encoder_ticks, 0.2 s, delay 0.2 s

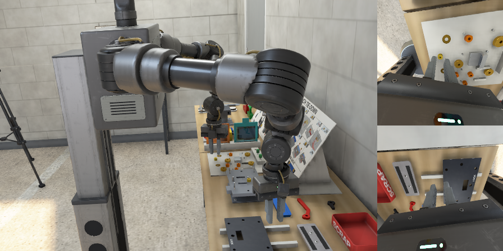R joints 91 37 -124 113 -58 -11 61, 438 -279 95, 0 0 -100, -98 -19 0, 19. L joints 77 49 -123 125 -57 -31 50, 323 316 43, 0 0 -100, 94 -34 0, 20. Torso joints 859. Base. Camera 232 -1069 637, -1 95 -32, 100 -1 -6
3083,2473,632,3330,1389,1917,2741,19,2925,2600,645,3475,1397,1698,2622,20,859,0,0,2048

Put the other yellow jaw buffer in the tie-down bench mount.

3083,2473,632,3330,1390,1918,2740,19,2912,2594,646,3459,1407,1695,2612,20,859,0,0,2048
